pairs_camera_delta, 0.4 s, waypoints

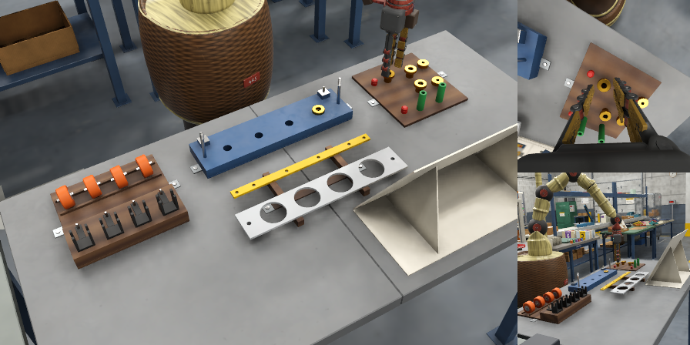R 340 -280 1498, 5 68 73, 53 -64 56, 41. Camera 992, -5 -68 -73

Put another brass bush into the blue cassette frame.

position x=+0 y=+11 z=+12
